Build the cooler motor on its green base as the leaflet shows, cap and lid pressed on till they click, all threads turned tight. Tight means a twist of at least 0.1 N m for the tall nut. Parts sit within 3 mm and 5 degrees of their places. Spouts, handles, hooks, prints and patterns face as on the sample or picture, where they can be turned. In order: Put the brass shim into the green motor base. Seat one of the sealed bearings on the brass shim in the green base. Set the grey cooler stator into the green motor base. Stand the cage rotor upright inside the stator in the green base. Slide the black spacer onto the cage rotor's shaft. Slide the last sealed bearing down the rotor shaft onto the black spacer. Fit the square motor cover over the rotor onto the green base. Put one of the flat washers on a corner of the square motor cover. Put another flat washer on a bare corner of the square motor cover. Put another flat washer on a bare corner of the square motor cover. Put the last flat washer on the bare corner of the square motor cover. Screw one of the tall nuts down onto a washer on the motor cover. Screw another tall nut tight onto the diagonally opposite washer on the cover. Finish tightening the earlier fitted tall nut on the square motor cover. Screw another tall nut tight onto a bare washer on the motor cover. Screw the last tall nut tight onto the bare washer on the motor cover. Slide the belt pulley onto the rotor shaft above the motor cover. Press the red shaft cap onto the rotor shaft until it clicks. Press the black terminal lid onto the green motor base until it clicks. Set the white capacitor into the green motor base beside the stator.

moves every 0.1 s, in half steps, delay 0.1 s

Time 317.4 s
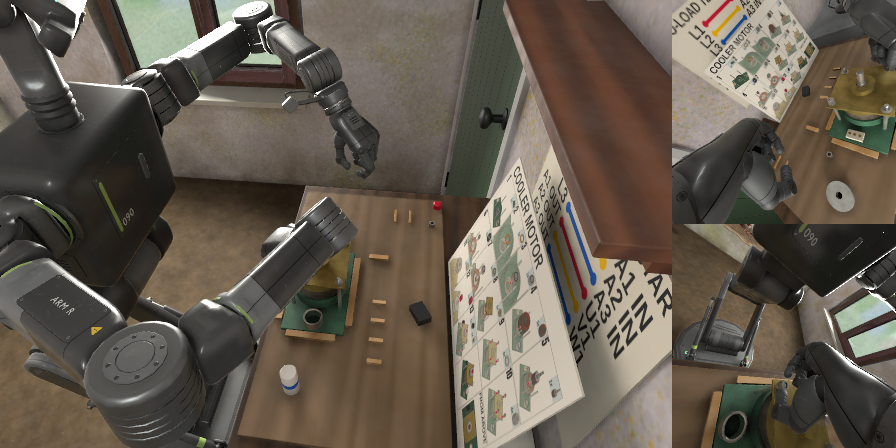C545 R473664377507599510419500558009t517530607i518565608m506544574r490540566l479539559e450607297 L505648434500600500427500568009t517470606i518436608m506457574r490460566l478461560e448601519

hold
Rt500498500i500495500
Ri500495500
Ri501495500
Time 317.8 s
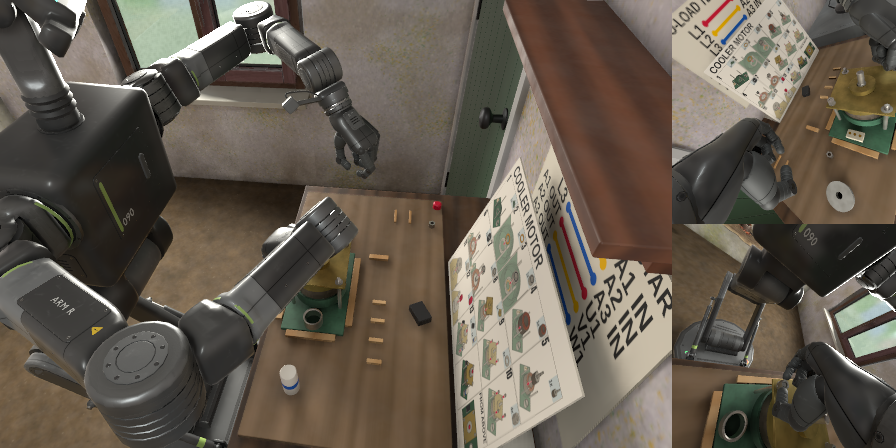C545 R473664377507599510419500559004t517533607i518560608m506543574r490540566l479539559e450607297 L505648434500600500427500568009t517470606i518436608m506457574r490460566l478461560e448601519

Rt500500499i500499499
Rt501504498i501498498m500500499r500500499
Rt501507497i501495497m500500497r500500497l500501498
Rt501508497i501493496l501500497
R499498498m500500497r500500497l501501497
